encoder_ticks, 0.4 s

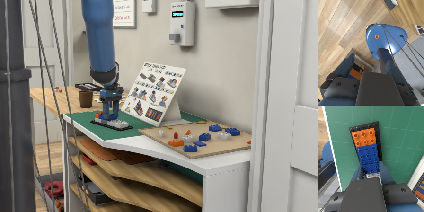R joints -28 26 68 0 -93 -43, 529 22 48, 0 0 -100, 94 -33 0, 46. L joints 10 -48 143 0 -100 -10, 133 225 100, -8 -1 -100, 0 -100 1, 94. Torso joints 697. Base. Camera -1000 -957 451, 88 42 -19, 43 -90 1
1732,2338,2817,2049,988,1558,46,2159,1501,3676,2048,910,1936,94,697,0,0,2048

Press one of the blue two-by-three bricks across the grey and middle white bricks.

1732,2344,2777,2049,1018,1558,37,2160,1507,3675,2048,903,1936,94,697,0,0,2048
